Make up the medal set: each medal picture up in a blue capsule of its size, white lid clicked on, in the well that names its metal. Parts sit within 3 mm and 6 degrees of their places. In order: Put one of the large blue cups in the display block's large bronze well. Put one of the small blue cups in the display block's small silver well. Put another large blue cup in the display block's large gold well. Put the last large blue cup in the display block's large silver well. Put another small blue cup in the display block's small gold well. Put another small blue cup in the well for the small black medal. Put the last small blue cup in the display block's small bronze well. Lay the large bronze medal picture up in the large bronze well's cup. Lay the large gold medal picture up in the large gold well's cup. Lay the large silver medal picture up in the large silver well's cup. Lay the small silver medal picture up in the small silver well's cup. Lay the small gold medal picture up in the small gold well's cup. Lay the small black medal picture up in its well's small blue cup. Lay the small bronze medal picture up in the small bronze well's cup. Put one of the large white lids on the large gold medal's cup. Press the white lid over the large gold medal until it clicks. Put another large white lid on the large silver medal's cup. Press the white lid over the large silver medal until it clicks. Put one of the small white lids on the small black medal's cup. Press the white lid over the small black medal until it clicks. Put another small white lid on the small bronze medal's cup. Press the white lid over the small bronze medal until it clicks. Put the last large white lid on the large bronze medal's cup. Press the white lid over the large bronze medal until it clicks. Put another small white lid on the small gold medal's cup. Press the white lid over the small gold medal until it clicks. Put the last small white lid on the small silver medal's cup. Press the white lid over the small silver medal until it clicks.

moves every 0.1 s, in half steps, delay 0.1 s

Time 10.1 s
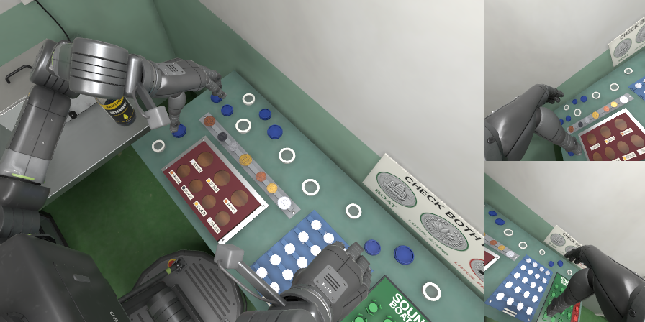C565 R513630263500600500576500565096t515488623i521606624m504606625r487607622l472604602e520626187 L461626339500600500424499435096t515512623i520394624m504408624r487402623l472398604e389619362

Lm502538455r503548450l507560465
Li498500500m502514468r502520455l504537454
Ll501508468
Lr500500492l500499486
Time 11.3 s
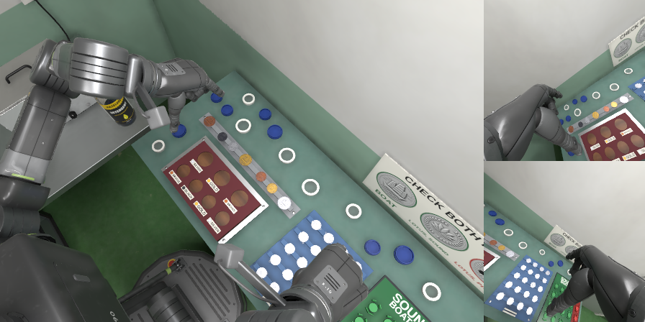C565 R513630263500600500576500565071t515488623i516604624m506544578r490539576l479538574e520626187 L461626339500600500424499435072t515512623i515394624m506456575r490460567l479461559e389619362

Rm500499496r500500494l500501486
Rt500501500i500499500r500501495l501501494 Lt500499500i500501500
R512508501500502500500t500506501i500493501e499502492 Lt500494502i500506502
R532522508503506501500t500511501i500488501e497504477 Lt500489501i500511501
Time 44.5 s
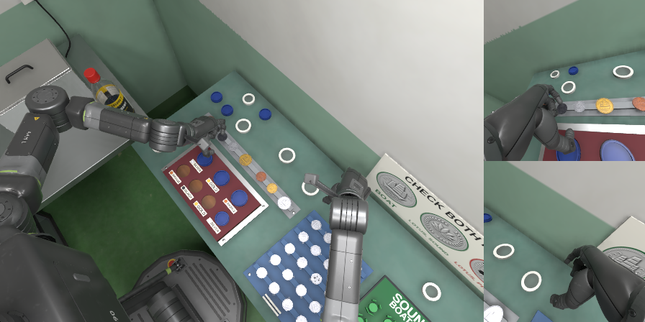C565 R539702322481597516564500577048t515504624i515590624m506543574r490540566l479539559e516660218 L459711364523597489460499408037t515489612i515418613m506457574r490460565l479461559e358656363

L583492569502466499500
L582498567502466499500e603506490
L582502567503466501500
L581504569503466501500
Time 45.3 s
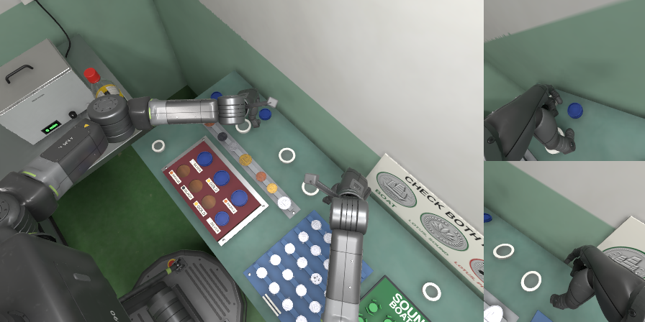C565 R539702322482597516564500577048t515504624i515590624m506543574r490540566l479539559e516660218 L491714391524597500504499400037t515489612i515418613m506456574r491460566l479461560e401660355

L519520518
hold
hold
hold
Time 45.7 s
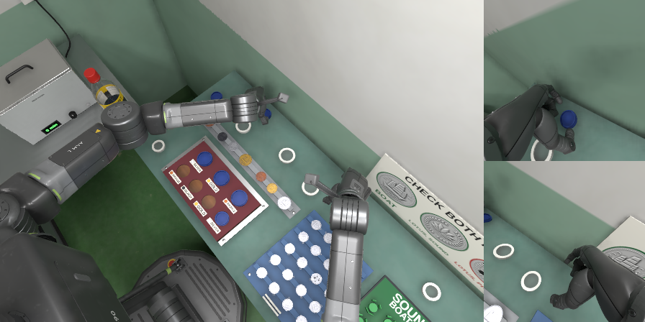C565 R539702322482597516564500577048t515504624i515590624m506543574r490540566l479539559e516660218 L494716394525597502509500400037t515489612i515418613m506456574r491460566l479461560e406661352

hold
R499498498
hold
L496498500
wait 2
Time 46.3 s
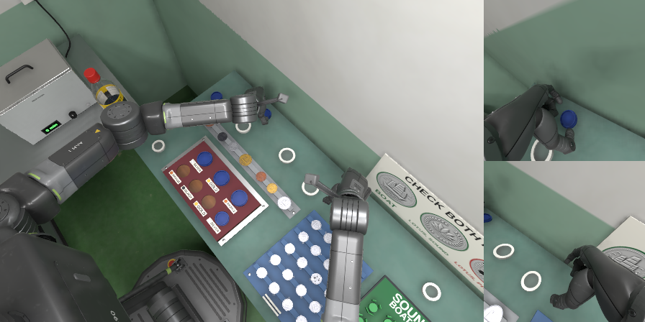C565 R539702322481597516564500577048t515504624i515590624m506543574r490540566l479539559e516660218 L493717394525597502508500400037t515489612i515418613m506456574r491460566l479461560e405661352

hold
L500514500t500497496i500503496
L500532500t501495494i501505494
L500538500t501495495i501505496e511510491
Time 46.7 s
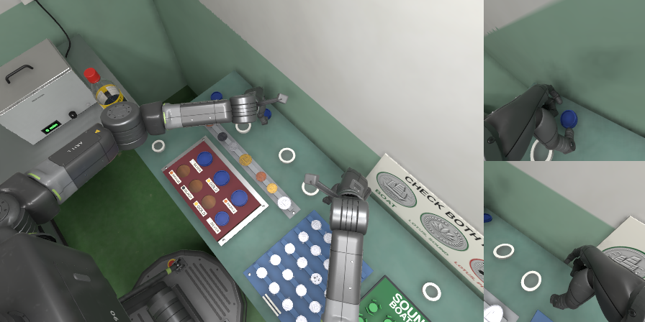C565 R539702322482597516564500577048t515504624i515590624m506543574r490540566l479539559e516660218 L493719394525597502508500400032t516486609i516421609m506456574r491460566l479461560e406662351

L499530498t501496498i501504499
L497514499t501495499i501505500
Lt500495500i500505500
L497498499t500496500i500505500
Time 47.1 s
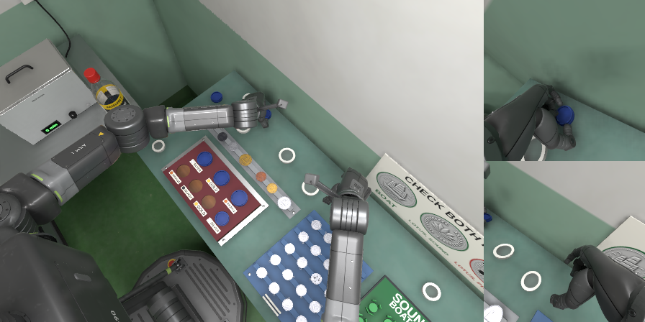C565 R539702322481597516564500577048t515504624i515590624m506543574r490540566l479539559e516660218 L493724394525597502508500400023t516480606i517427608m506456574r491460566l479461560e407663351

Li500505500
Lt500501499i500502499
Lt500499499i501503499m500500498r500499498l500500498
L499496498m500500497r500500497
L499490498t500497499m500500497l500500497
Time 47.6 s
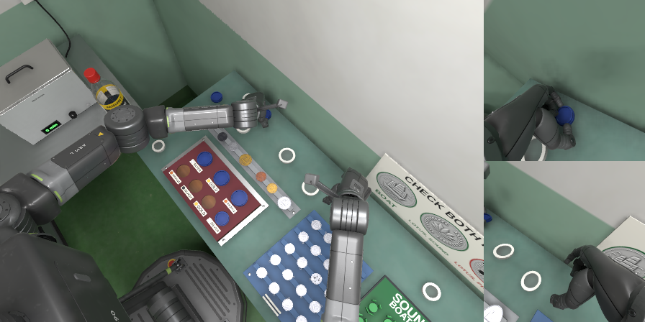C565 R540702322481597516564500577048t515504624i515590624m506543574r490540566l479539559e516660218 L493724394525597502508500400023t516480607i517429608m506456573r491460565l479461559e407663351

L497474499i500503499m500500497r499500497
L495460493500504500500m500500497l500500498
L483448472500512500500m500500497l500499498
L469448448500520500500r500499498
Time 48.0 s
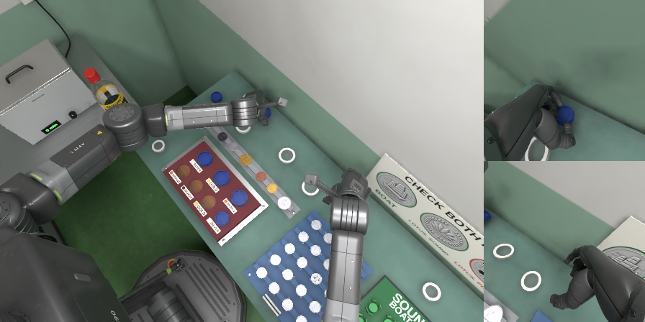C565 R540702322481597516564500577048t515504624i515590624m506543574r490540566l479539559e516660218 L493719393525597502507500400022t517479607i517428608m506456569r490460561l479461556e404661353

L454454426500526500500
L446464412500530500500e420492533
L444474402500532500500e424492527
L442482399498532501500e428494521
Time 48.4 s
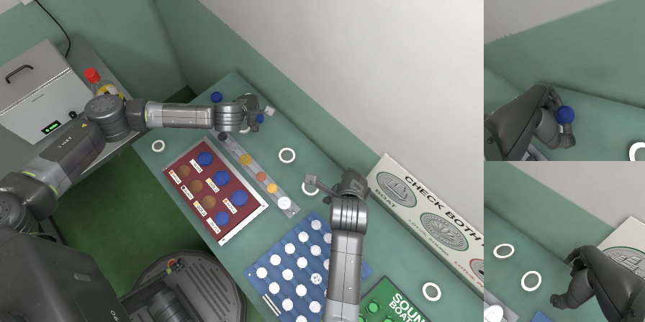C565 R539702322481597516564500577048t515504624i515590624m506543574r490540566l479539559e516660218 L486712382525597499492501400022t517479607i517428608m506456567r490459560l478460555e392661358

L442488399498532501500e437500515
L443490400498532501500e441500511
L443492400498532501500e447500508
L442496399498532501500e452500506
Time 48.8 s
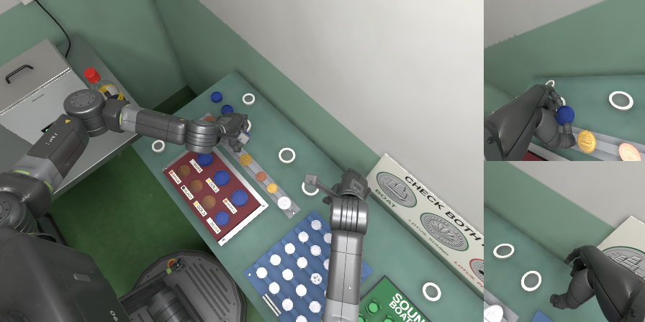C565 R539702322481597516564500577048t515504624i515590624m506543574r490540566l479539559e516660218 L474708361524597493470501405022t517479607i517428608m506456567r490459560l478460555e377660362

L442500397498532501500e456502504
L443502400500532500500e461502502
L443502400500532500500
L443508400498532501500
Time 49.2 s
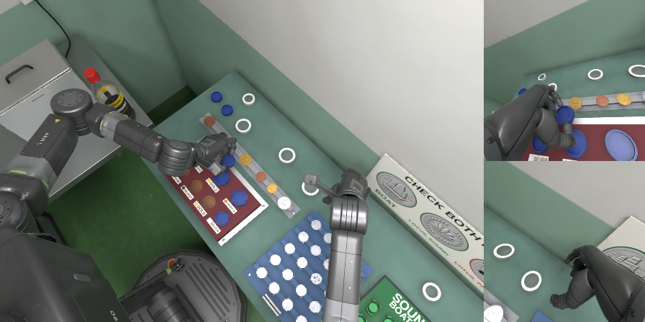C565 R539702322481597516564500577048t515504624i515590624m506543574r490540566l479539559e516660218 L464708344522597489453501412022t517479607i517428608m506456567r490459560l478460555e371660363

L445512404498530501500
L449518409498528501500
L460522428500524500500e485512496
L472524447500520500500
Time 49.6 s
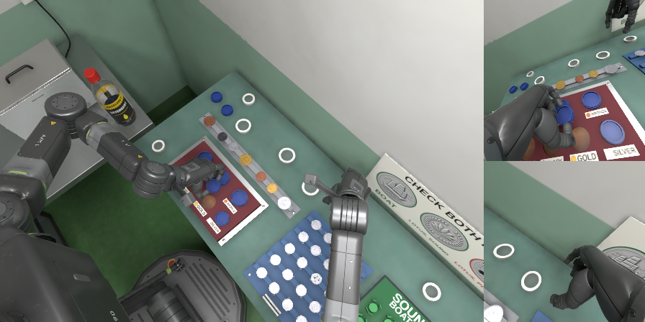C565 R539702322482597516564500577048t515504624i515590624m506543574r490540566l479539559e516660218 L454711325519597484436500423022t517479607i517428608m506456567r490459560l478460555e365663362

L485518472
L493508488
hold
hold
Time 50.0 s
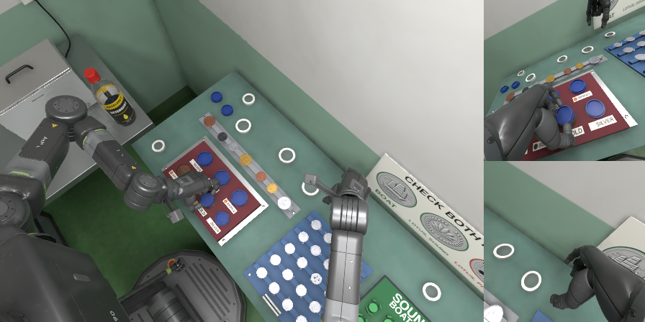C565 R539702322481597516564500577048t515504624i515590624m506543574r490540566l479539559e516660218 L450715319518597483430500429022t517479607i517428608m506456567r490459560l478460555e364664361

hold
L500514500
L498528501500502500500
L497532499
L497522499
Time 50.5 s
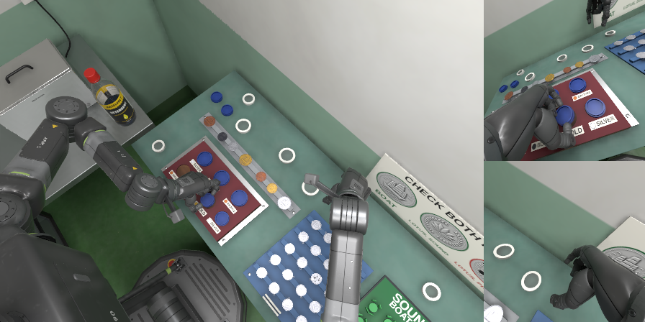C565 R539702322482597516564500577048t515504624i515590624m506543574r490540566l479539559e516660218 L450718319518597482429500429022t517479607i517428608m506456567r490459560l478460555e363666360

L499512498
hold
hold
L499498498t499499500
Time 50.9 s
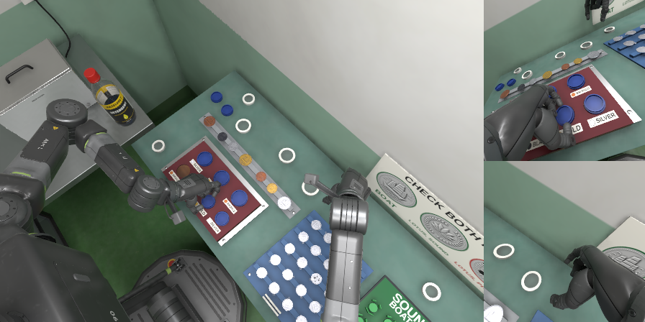C565 R539702322482597516564500577048t515504624i515590624m506543574r490540566l479539559e516660218 L450720319518597482429500430022t517479607i517428608m506456567r490459560l478460555e362667360

Li500501500
L499496498t500501500i500499500
L500490500t500502500i500498500
L499476503500498500500t500503500i500497500
L500460509t499506502i499494501m500500503r500500502l500500502
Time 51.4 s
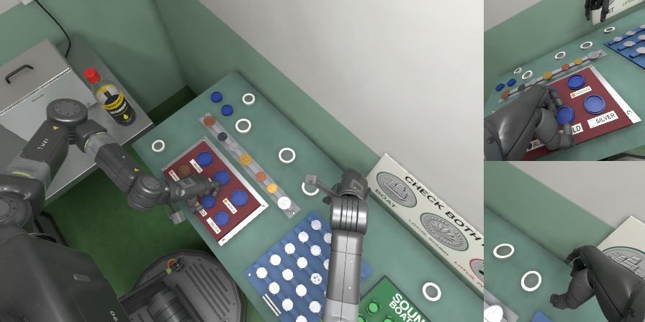C565 R539702322481597516564500577048t515504624i515590624m506543574r490540566l479539559e516660218 L450719319518597482429500429025t516481607i517426608m506456567r490459560l478460555e363666360

L505456535500492500500t499507505i499492505m500500505r500501504
L509460570500488500500m500500505r500501505l500500502e481458513
L512472597500484500500i499497503r500501503l500500502e471456513
L513478610500484500500m500500502r500500502e471460508
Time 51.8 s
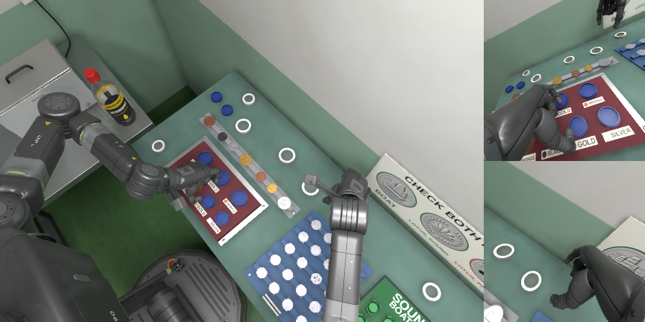C565 R539702322482597516564500577048t515504624i515590624m506543574r490540566l479539559e516660218 L452712330519597484434500425036t515488612i515418613m506457573r490460565l478460557e359659363

L515486614500482500500e474470505
L516488615502482499500m500500501l501500501
L516494615502482499500r500500501
L516496615500482500500
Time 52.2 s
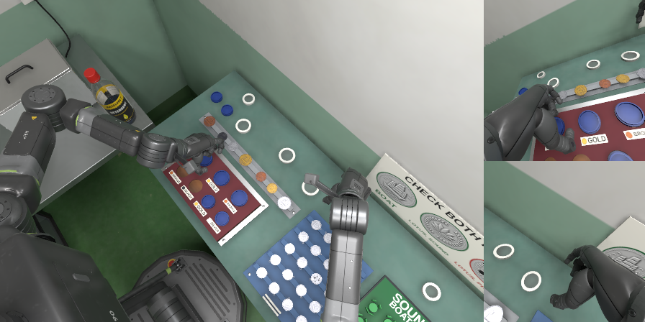C565 R539702322482597516564500577048t515504624i515590624m506543574r490540566l479539559e516660218 L455710353520597486443500418036t516488612i515418613m506457574r490460566l479460558e355655363

L516498615500482500500l500501501
L514500616502482499500
L515504614502482499500
L515506614502482499500e524496505
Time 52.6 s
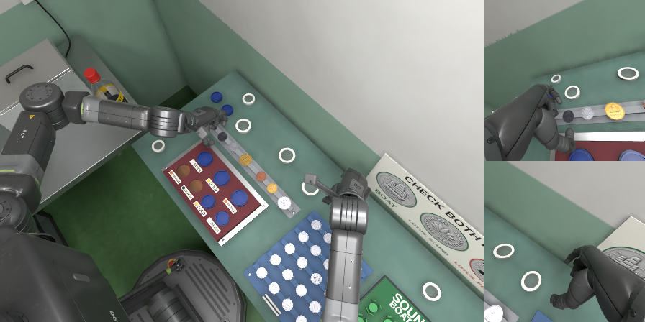C565 R539702322482597516564500577048t515504624i515590624m506543574r490540566l479539559e516660218 L458710373522597488452500412036t516488612i515418613m506457574r490460566l479461559e356654364

L516512611500482500500e533498505
L515516603502484499500
L512524582502486499500
L508526558502490499500
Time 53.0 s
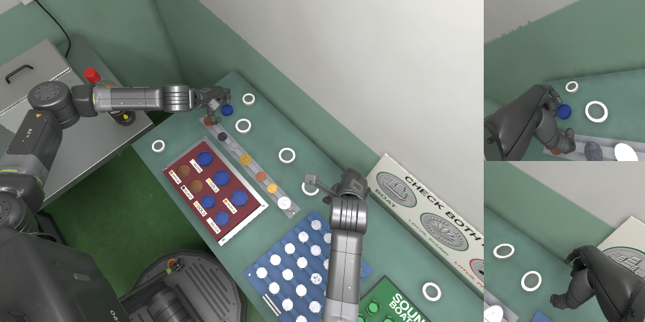C565 R539702322482597516564500577048t515504624i515590624m506543574r490540566l479539559e516660218 L461713394523597490462499407036t516488612i515418613m506457574r490460566l478461559e361654364

L504520529
L500506509
hold
hold
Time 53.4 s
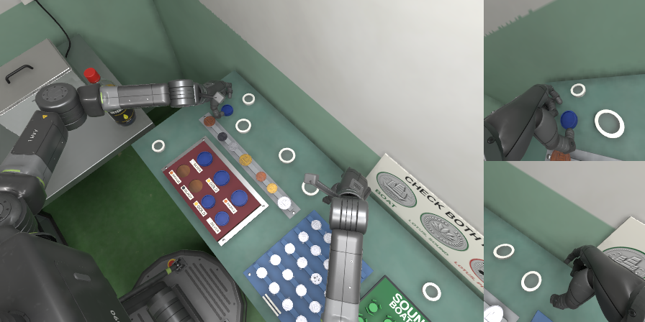C565 R539702322482597516564500577048t515504624i515590624m506543574r490540566l479539559e516660218 L461717400523597491465500406036t516488612i515418613m506457574r490460566l478461559e365656364

hold
hold
L501498497500498500500
hold
hold
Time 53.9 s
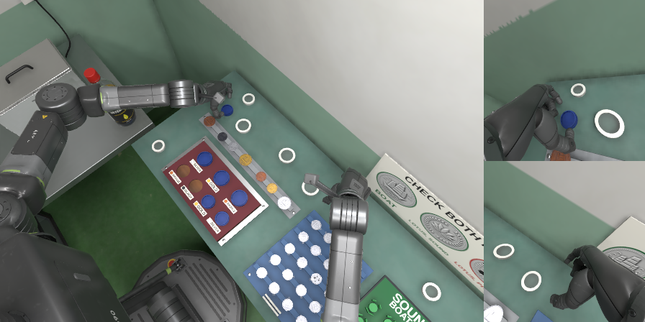C565 R539702322482597516564500577048t515504624i515590624m506543574r490540566l479539559e516660218 L462717400523597491466500406036t516488612i515418613m506457574r490460566l478461559e365656364

hold
L501514497t500495495i501505495
L501530497
L500538496i501504496
L498530496t501496499i501503499
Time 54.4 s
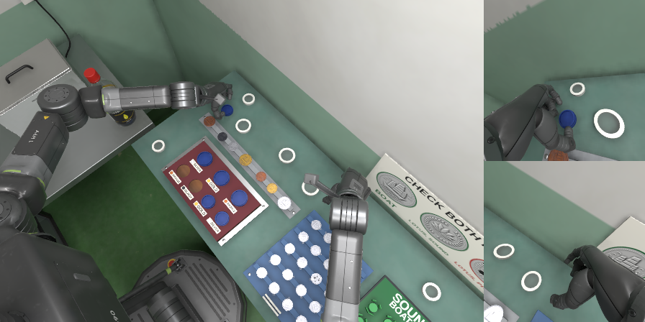C565 R539702322482597516564500577048t515504624i515590624m506543574r490540566l479539559e516660218 L462720400523597491466500406030t516484608i516423609m506457574r490460566l478461559e366657364

L499514498t501495499i501505499
L499504498i501505500
Lt500496500i500505500
Lt500501500i499500500
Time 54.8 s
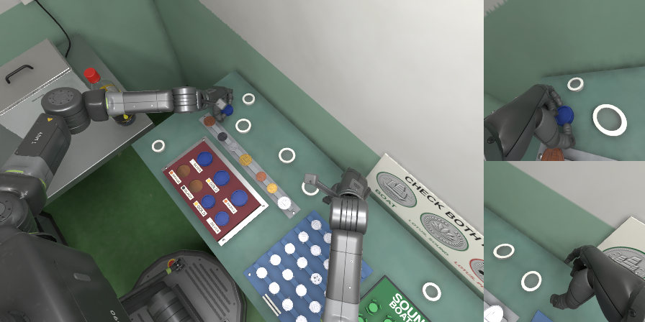C565 R539702322482597516564500577048t515504624i515590624m506543574r490540566l479539559e516660218 L462724400523597491466500406023t516479606i517427608m506457574r490460566l478461559e366659363

Lt500500499i500502499m500500499r500499499l500500499
Lt500499499i501503499m500500497r500500497l501500497
L499494498
L499488498t500497499i500504499m500500497r500500497l501500497
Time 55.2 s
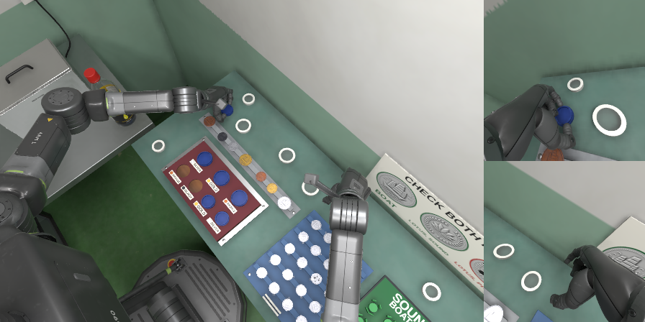C565 R539702322482597516564500577048t515504624i515590624m506543574r490540566l479539559e516660218 L462724400523597491466500406023t517480606i517428608m506456572r490460564l479461558e366659363

L498472496500502500500i500504499m500500497r500500497l500499498
L495456489500504500500t500498499m500500497
L488446464500506500500r500499498l500499499e476472506
L479446433500510500500
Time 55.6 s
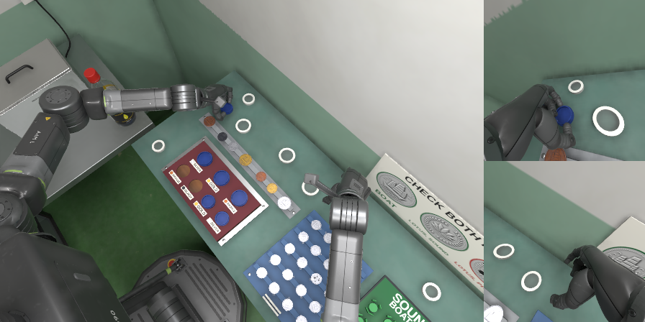C565 R539702322482597516564500577048t515504624i515590624m506543574r490540566l479539559e516660218 L461718398523597491465500406022t517479606i517428608m506456568r490460561l479460555e363656364

L472454405500514500500
L463466392501516502500
L463476385500516500500
L463484381500518500500
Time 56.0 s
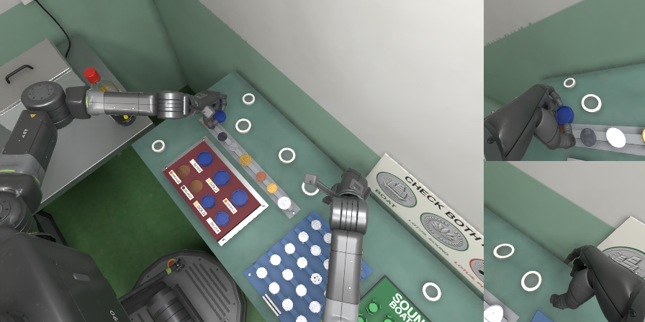C565 R539702322482597516564500577048t515504624i515590624m506543574r490540566l479539559e516660218 L456711381522597490457500410022t517479606i517428608m506456568r490459560l479460555e354653364

L463490381498518501500
L464494383498516501500e474494496
L464498383498516501500
L464502383500516500500
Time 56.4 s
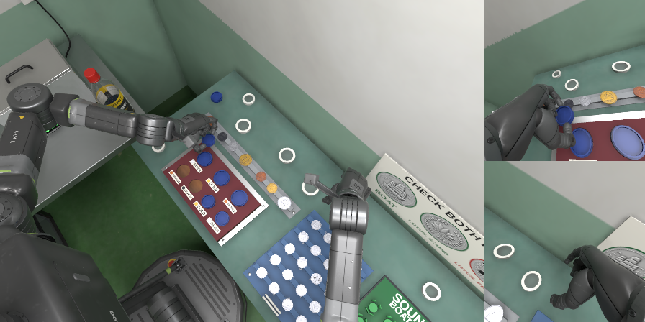C565 R539702322482597516564500577048t515504624i515590624m506543574r490540566l479539559e516660218 L449709361521597487448500415022t517479606i517428608m506456568r490459560l479460555e349652363

L463510385500516500500
L465516391500516500500
L471522410498514501500
L481526436498510501500
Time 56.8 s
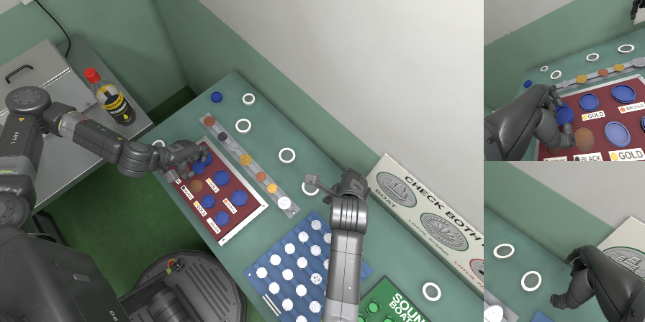C565 R539702322482597516564500577048t515504624i515590624m506543574r490540566l479539559e516660218 L442711340520597485440501420022t517479606i517428608m506456568r490459560l479460555e347655361

L489520465
hold
hold
hold
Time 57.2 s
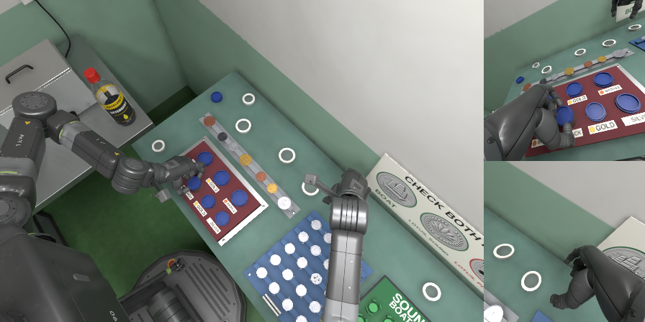C565 R539702322482597516564500577048t515504624i515590624m506543574r490540566l479539559e516660218 L440715331519597484436500423022t517479606i517428608m506456568r490459560l479460555e347658361

hold
hold
hold
L500498500
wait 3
L499514498
L498528496503502501500e504506500
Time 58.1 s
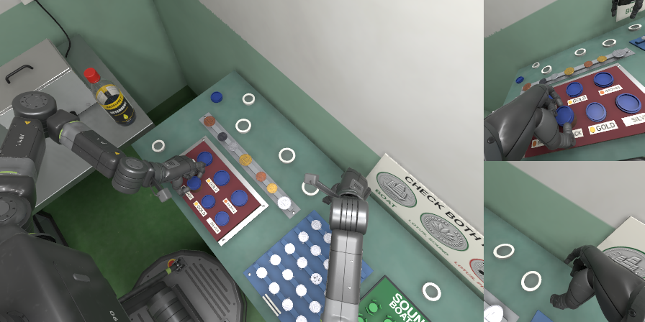C565 R539702322482597516564500577048t515504624i515590624m506543574r490540566l479539559e516660218 L440715331519597484436500423022t517479606i517428608m506456568r490459560l479460555e347658361

L498532496
L499520498
L499510498
hold
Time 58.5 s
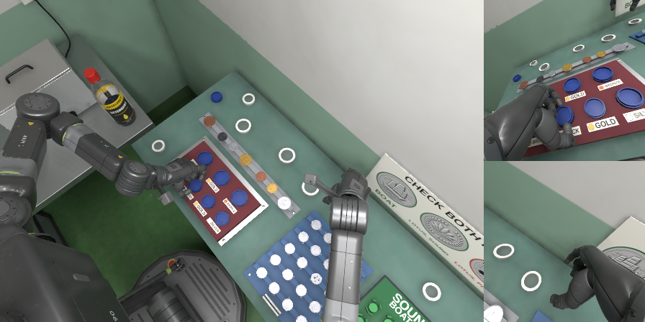C565 R539702322482597516564500577048t515504624i515590624m506543574r490540566l479539559e516660218 L440720331519597485435500424022t517480606i517428608m506456568r490459560l479460555e348659360

L499500498
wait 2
L499498498t499499500i500502500
Lt499500500i500501500
L499494498t500501500i500499500
L499492498t500502500i500498500
L499480498t500503500i499496500
